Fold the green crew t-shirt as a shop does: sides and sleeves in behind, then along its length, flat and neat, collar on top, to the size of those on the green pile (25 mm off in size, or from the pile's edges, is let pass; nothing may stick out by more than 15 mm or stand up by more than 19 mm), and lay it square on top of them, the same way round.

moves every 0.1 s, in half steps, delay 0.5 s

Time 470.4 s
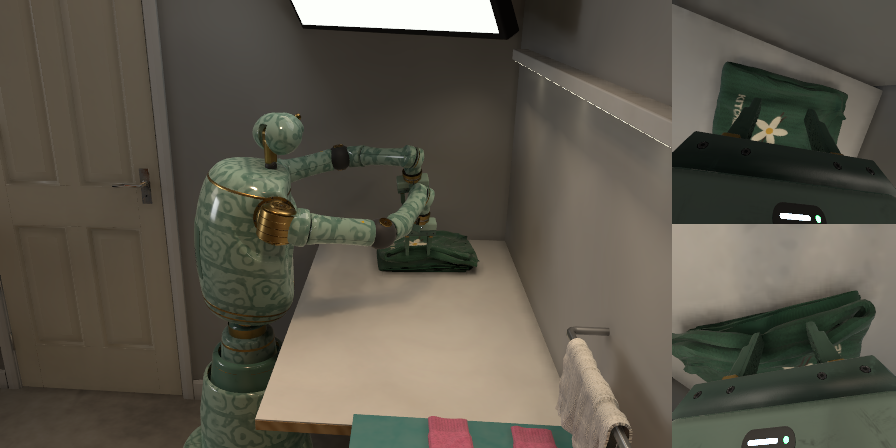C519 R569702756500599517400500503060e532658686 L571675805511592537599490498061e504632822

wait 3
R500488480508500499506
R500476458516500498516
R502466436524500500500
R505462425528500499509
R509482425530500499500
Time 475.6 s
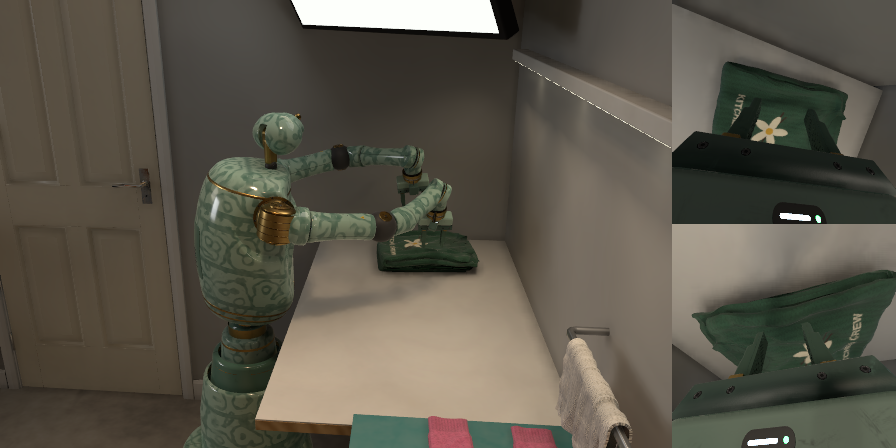C519 R582695757500595531400500502050e532653688 L571675805511592537599490498061e504633821

R498530502498500500500
R498530502498500498500
R500530500498500498500
R498522500498500500500
R498516500
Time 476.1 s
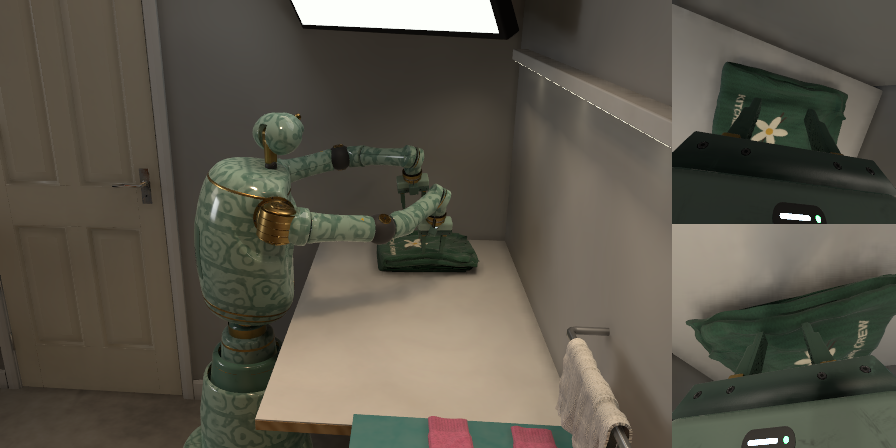C519 R582702757500596530400500502050e531656689 L571675805511592537599490498061e504633822

R500510500
hold
hold
hold
R498478498
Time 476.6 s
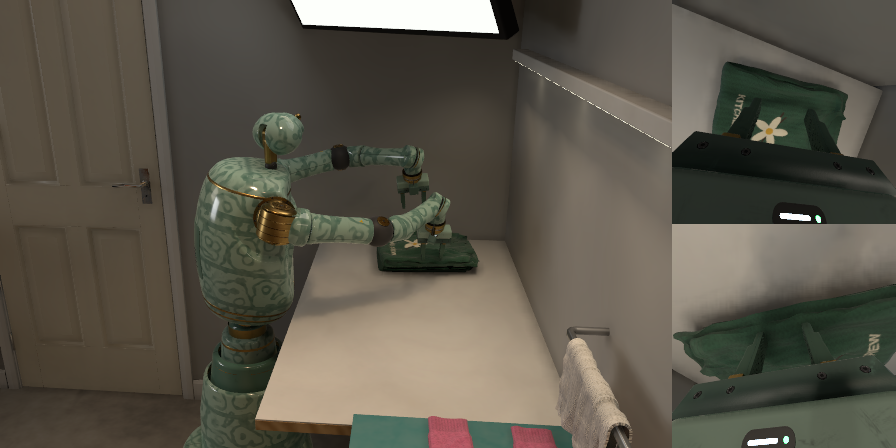C519 R582709757500596528400500502049e530658692 L571675805511592537599490498061e504632822

R498458496504500500503
R499444490508500499500
R498446480512500499512
R494464460520500500500
R492488440526500501511
R491498427528500501500
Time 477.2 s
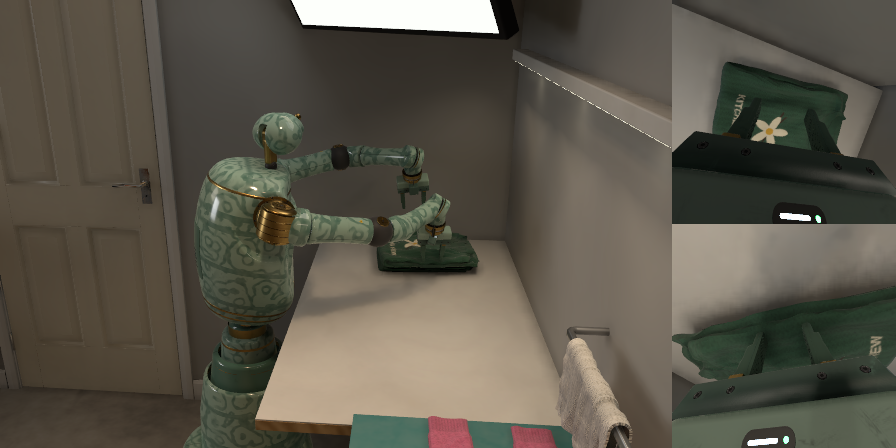C519 R582706757500596528400500502049e530657690 L571675805511592537599490498061e504633822

R491498427528500499511
R491504429528500499500
R491512431526500501509
R489522429526500501500
R489530427524500500510
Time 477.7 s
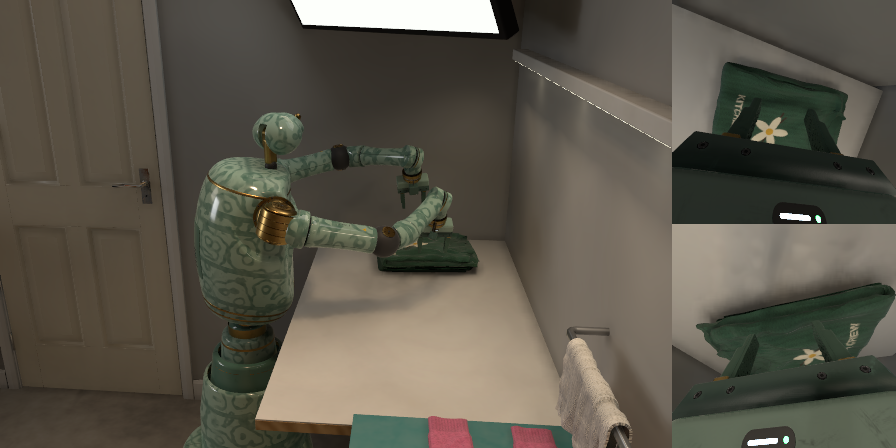C519 R581698747501590544400500503075e533665667 L571675805511592537599490498061e504633822

R491532427524498500500
R491532431524498500504
R492528442520500500500
R494520458514500501500
R496508480
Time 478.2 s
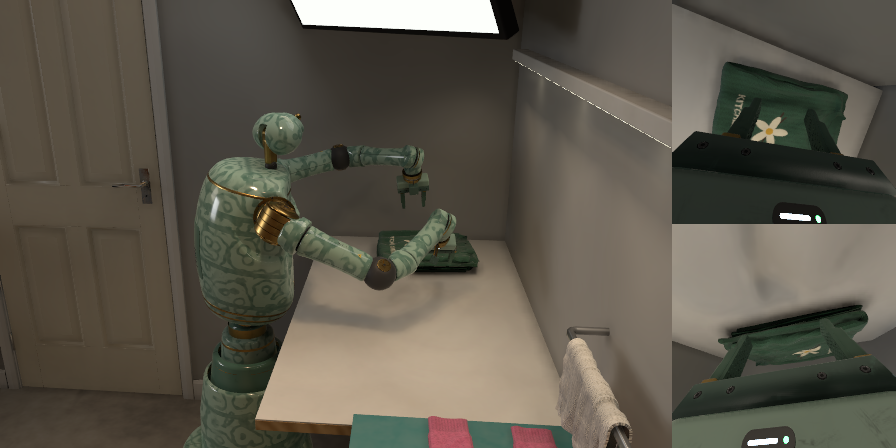C519 R579701728502577564400500503105e524678643 L571675805511592537599490498061e504633822

R497502494502500500500
hold
hold
R510502517498500500497
R522504536494500501492
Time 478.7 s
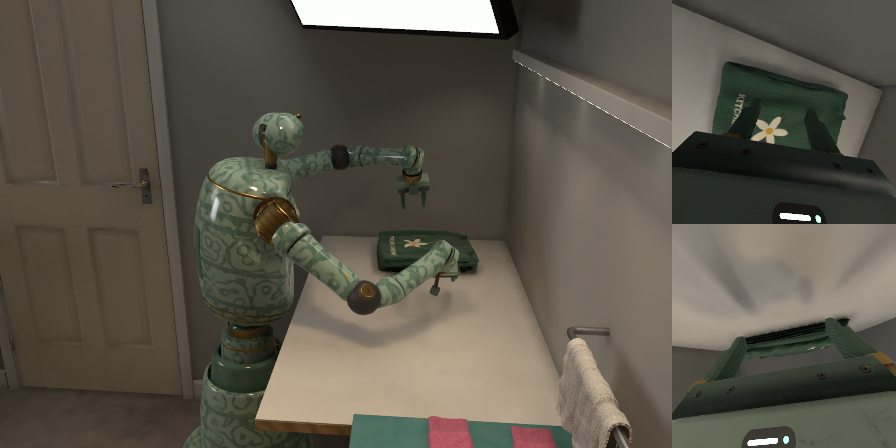C519 R577708713502565576400500503109e516685633 L571675805511592537599490498061e504633822

R534506555492500501500
R543506564492500501495
R545506570490500499500
R545506572490502499494
R545506570490502499500
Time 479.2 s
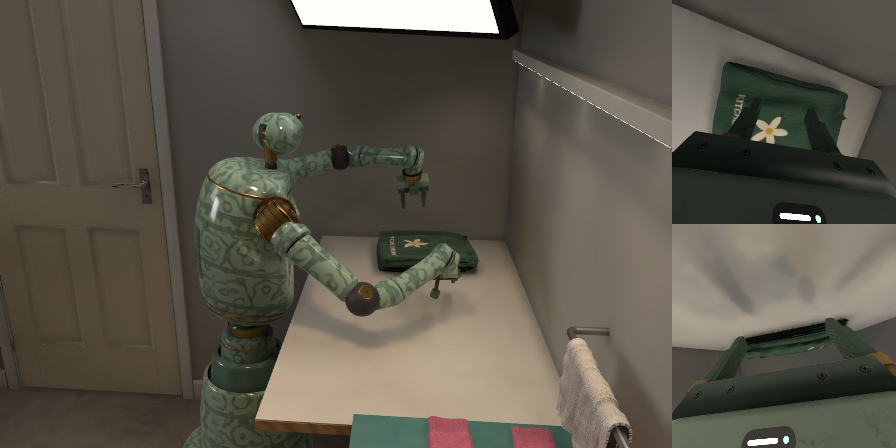C519 R579708715502565576400500502101e518684637 L571675805511592537599489498061e504632821

R545506568492500499500
R536504557492500499500
R526502542494502499500
R514500521
R505500506498502498497
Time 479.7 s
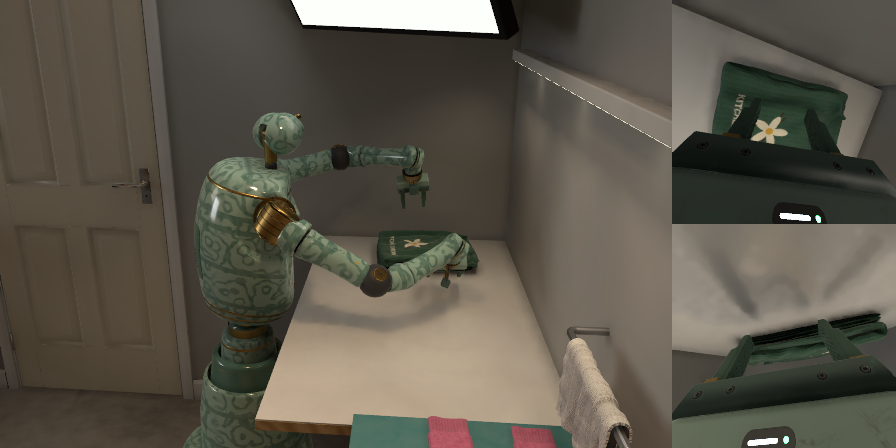C519 R590710732501571571400499502090e528677660 L571675805511592537599490498061e504632822

hold
hold
hold
hold
hold
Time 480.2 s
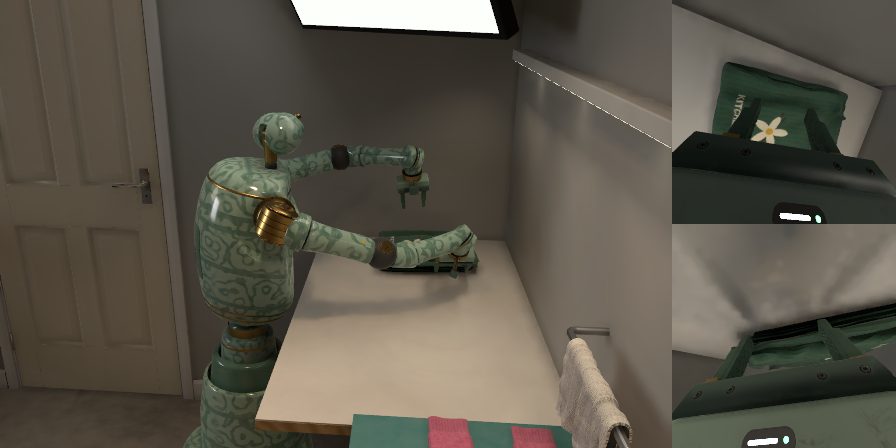C519 R597712743501574567400499503090e531669675 L571675805511592537599490498061e504632822

hold
hold
R500498498
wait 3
R499498506
R499498512
R498498518
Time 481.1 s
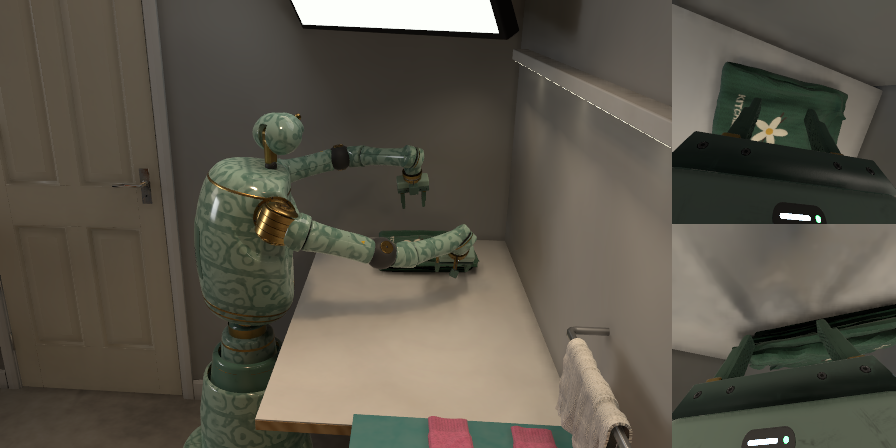C519 R597712743502575567400500503087e531669675 L571675805511592537599490498061e504632822

R498500522
R500498524
R500496524
R500494524
R500494522
R500494518
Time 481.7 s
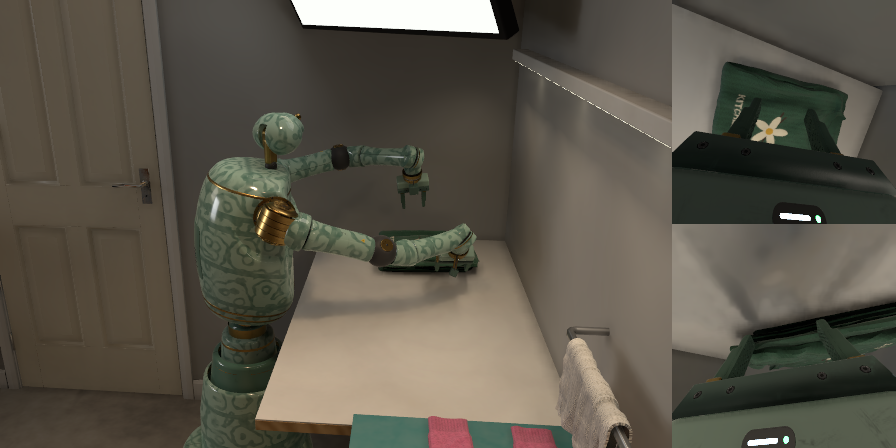C519 R597712746502574567400500503087e531667678 L571675805511592537599490498061e504632822

R499496514e497474528
Re498482520
R498498502
hold
hold
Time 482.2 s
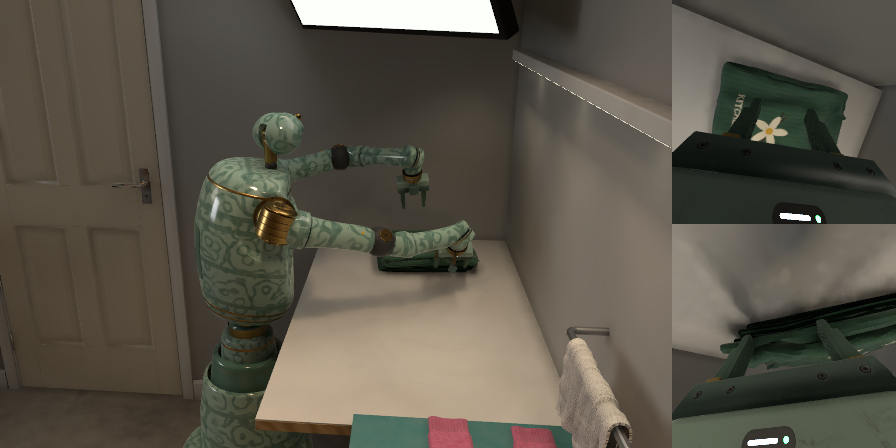C519 R597711752502575567400500503087e530662687 L571675805511592537599490498061e504632822

hold
R499494492
R498490482
R497488474
R498488476
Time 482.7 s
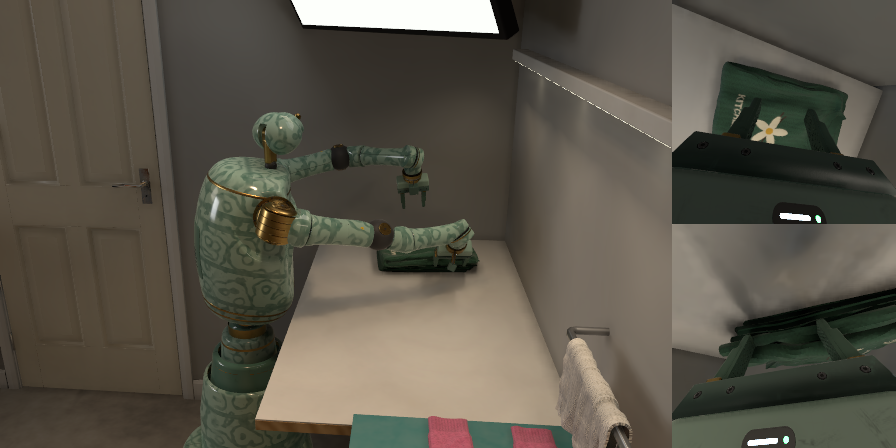C519 R597711754502574567400500503087e530660689 L571675805511592537599490498061e504632821

R499492486
hold
hold
hold
hold
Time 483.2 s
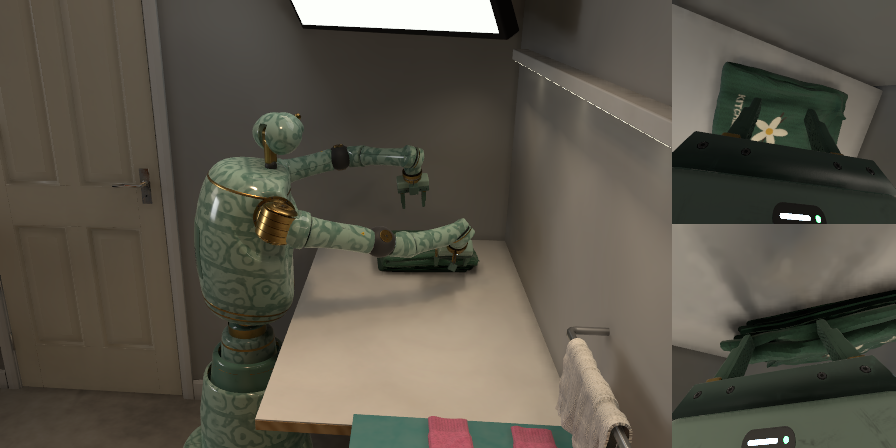C519 R597709750502575567400500503087e531665681 L571675805511592537599490498061e504632821

R494500480
R486500463500500500494
R468504459
R449504471502500500487
R432504487
R423504496500498500493
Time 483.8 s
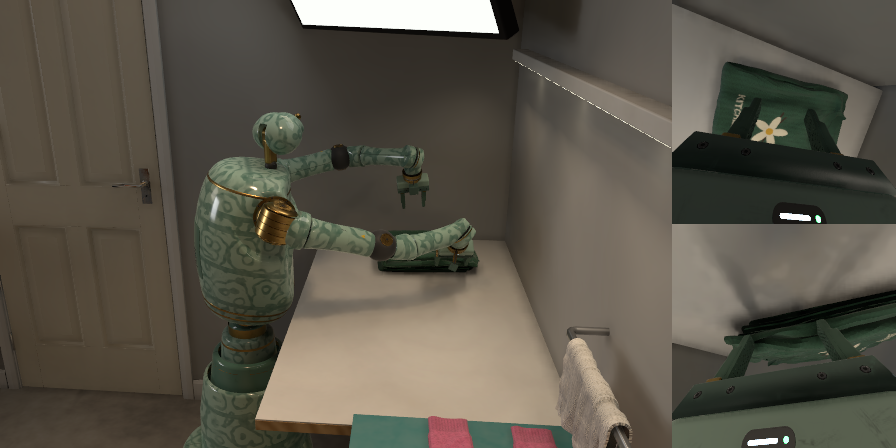C519 R597708749502574567400500503087e531666678 L571675805511592537599490498061e504632821

R418506500500498502500
R418506500500498502495
R420506504
R425506509
R439504514
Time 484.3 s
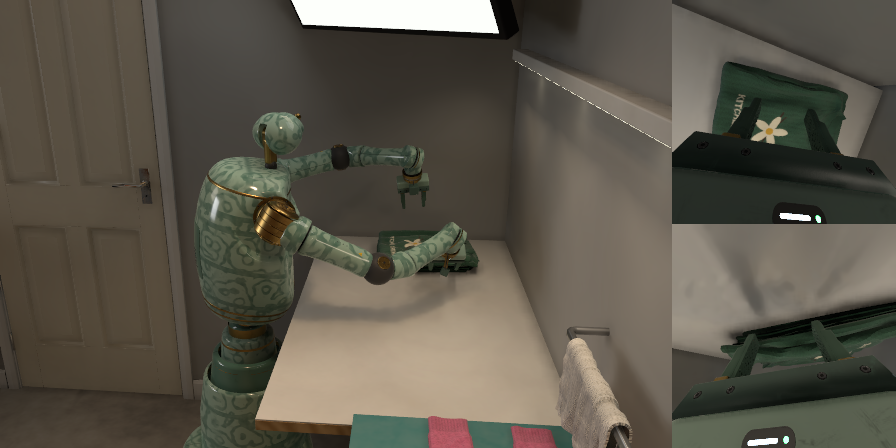C519 R586709741503574567400501503067e526680660 L571675805511592537599490498061e504632821

R455502514
R477502508
R492500503502500500497
R498498500502500500497
hold
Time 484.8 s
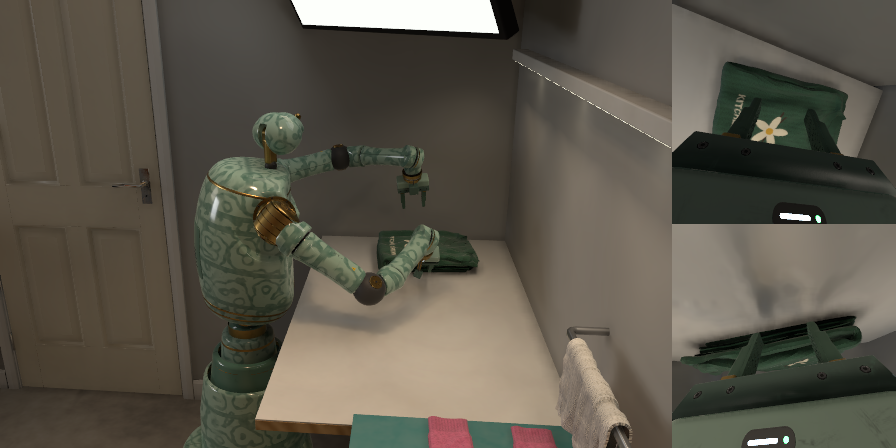C519 R565711742502575566400500503062e520687650 L571675805511592537599490498061e504632821

hold
hold
R501500506
R499500512
R500498518
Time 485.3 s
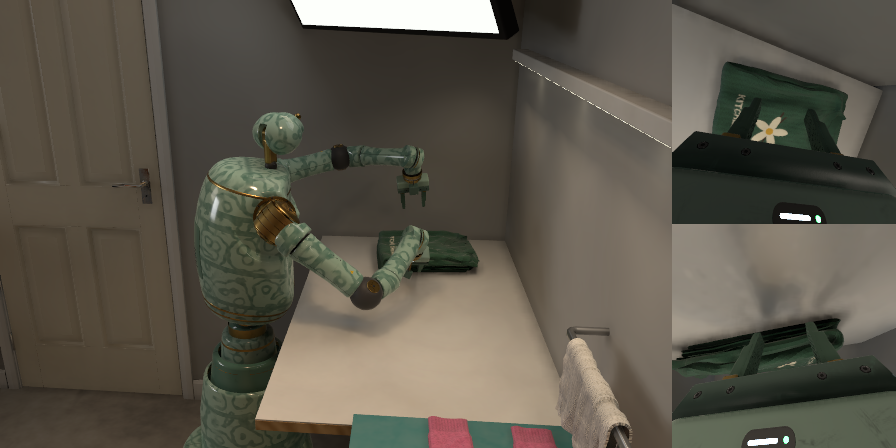C519 R561712744502574567400500503059e519689650 L571675805511592537599490498061e504632821

R500498522
R498498524
R498498524
R500496524
R500496522
R500496518
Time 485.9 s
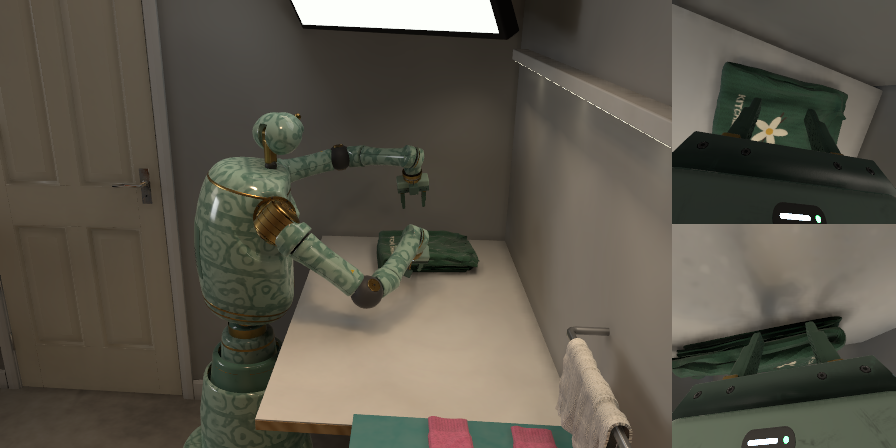C519 R561712746502574567400500503059e520689652 L571675805511592537599490498061e504632821

R499494514
R499496508
hold
hold
hold
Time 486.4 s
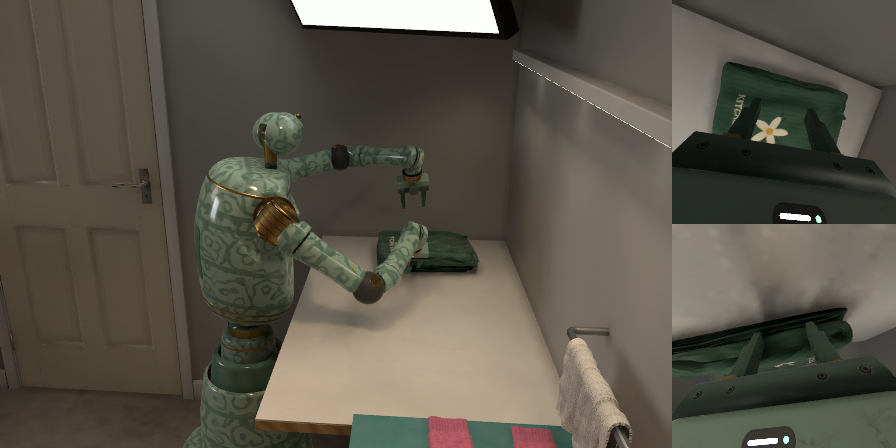C519 R561711753502574567400500502059e521688658 L571675805511592537599490498061e504632821

R499496492
R498492484
R498488476
R499488472
R499492470
R501494468
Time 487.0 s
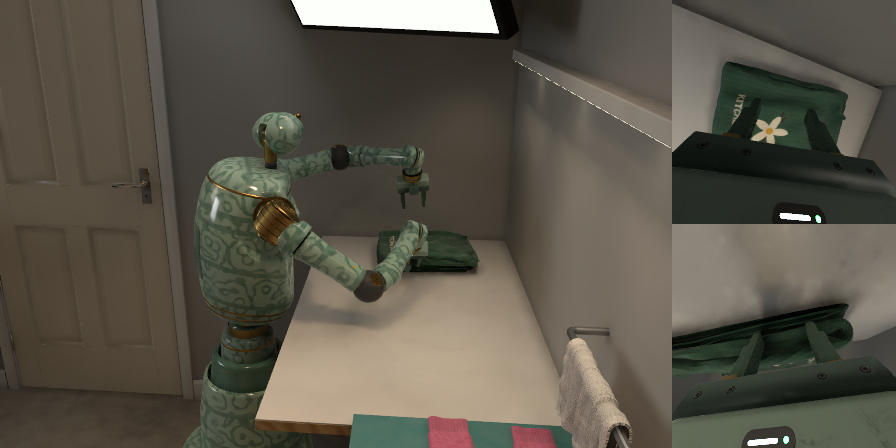C519 R561711754502574567400500503059e521687658 L571675805511592537599490498061e504632821

R501496468
R501496470
R499498474
R500498482
hold
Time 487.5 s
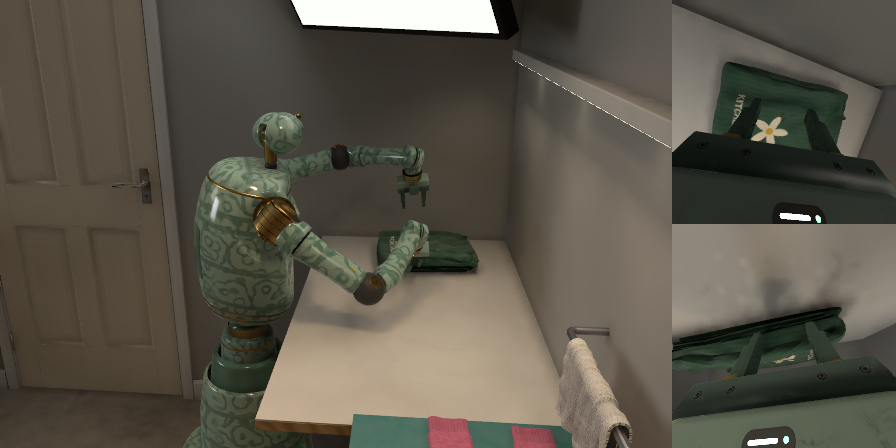C519 R561709747502574567400500503059e521687653 L571675805511592537599490498061e504632821

hold
R498500500
hold
R498496496498500500507 L498496498500500500506
R494486484 L495490490498500502500
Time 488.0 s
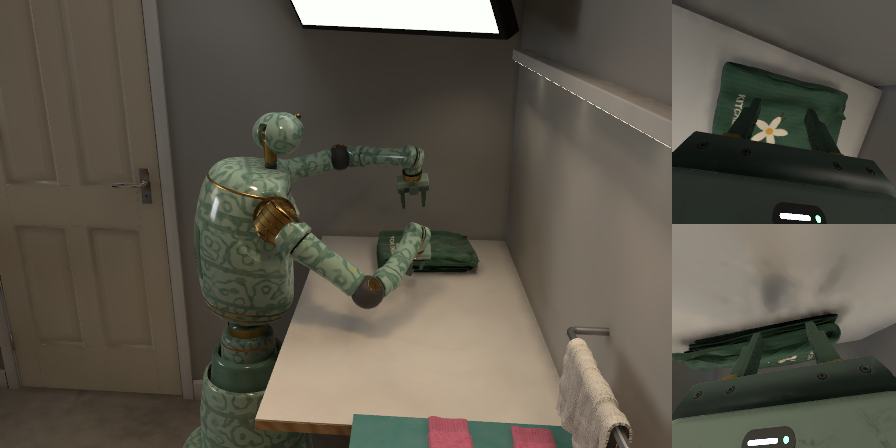C519 R562708741502574567400500503059e520686647 L571675805511592537599490498061e504632821

R491474471498500500509 L492480481496500502509
R485460453496500500500 L489470471496500504500
R483450445494500501510 L487464465494500505510
R482448441492500501500e501468454 L486462463495500507500
R482448439492500501510 L487462465495500507509
R482448439494500501500 L486464463494500505500
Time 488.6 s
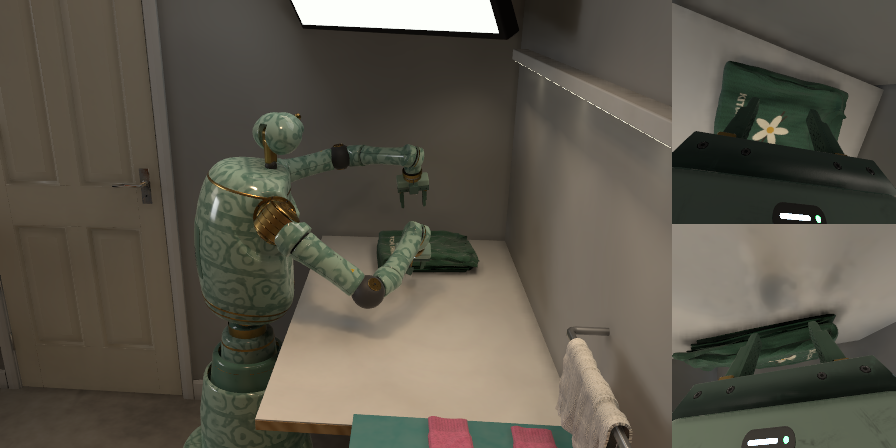C519 R561706738502575566400500503075e520685644 L570673803510593536600491498076e504631821

R482446439494498501510 L486462463492500505510
R480446440492498501500 L484462463493500507500
R482448441492500501504 L487462465495500507505
R485458453 L489470471494500505500
R489470465496500500500 L492478479
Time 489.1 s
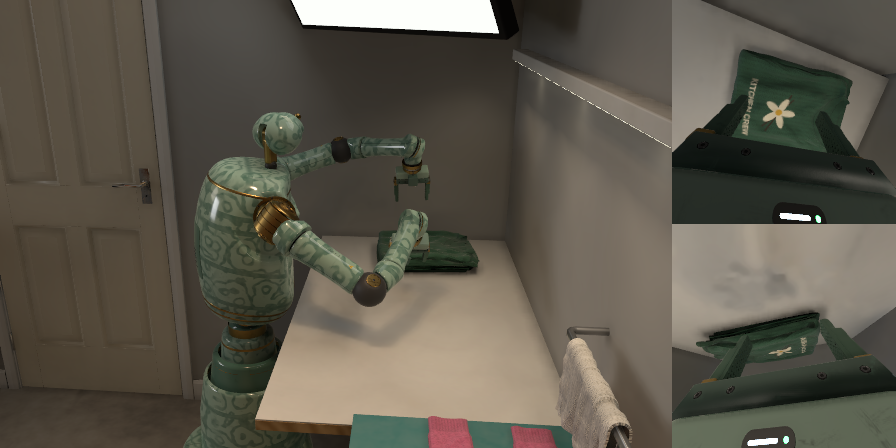C519 R556692722502579562400500503095e520676631 L567664794505595531600495498095e505623816

R494482482 L495488490498500502500
R497494494
hold
hold
R498498500
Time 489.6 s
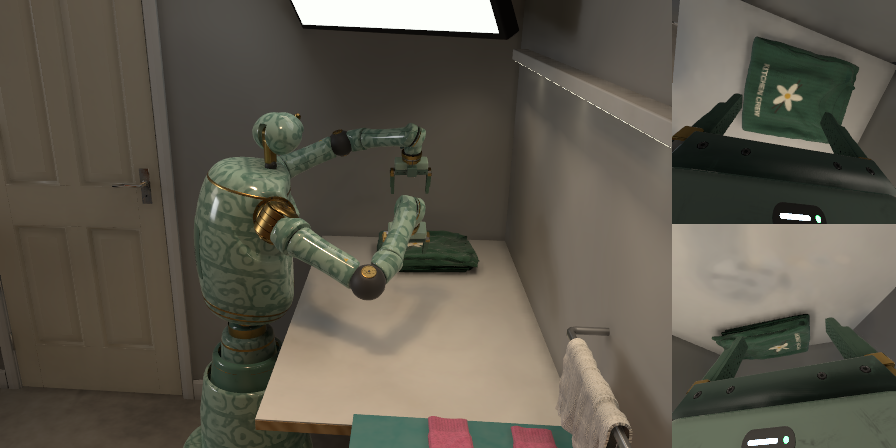C519 R552681709502582558400500503109e518666620 L564655786501597526600500498110e505616810

hold
hold
hold
hold
hold
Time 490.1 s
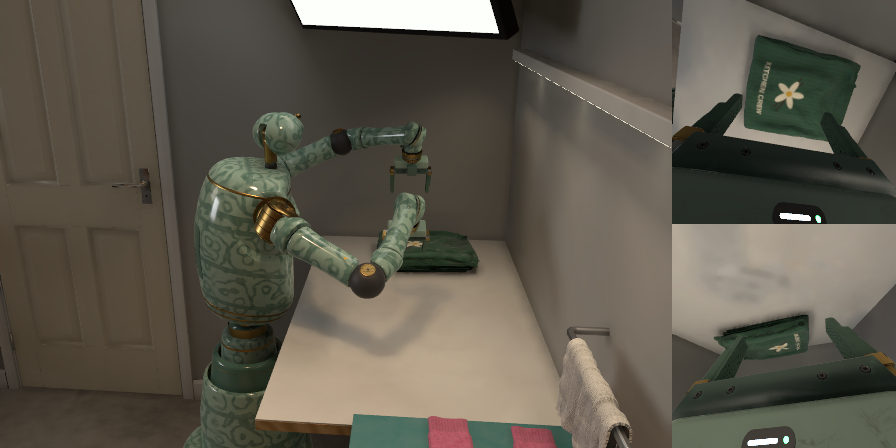C519 R552680708502582557400500503109e518665620 L564655785500597526600500498110e505616810

hold
hold
hold
hold
hold
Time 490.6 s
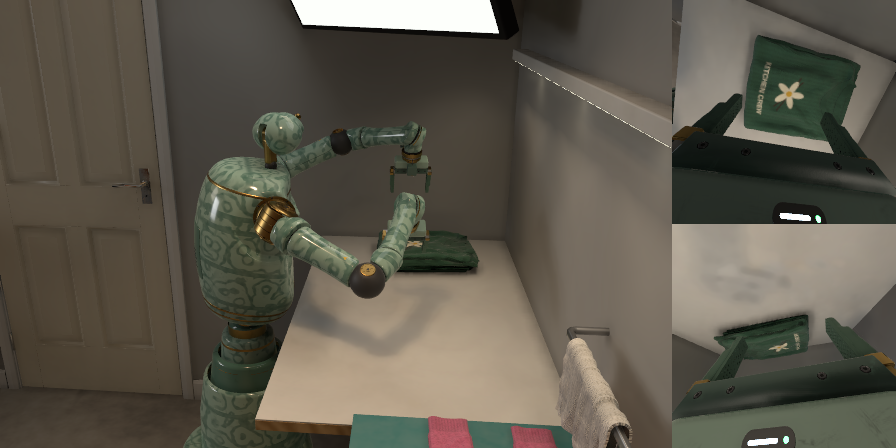C519 R552680708502582557400500503109e518665620 L564655785500597526600500498110e505616810

hold
hold
hold
hold
hold
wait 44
done
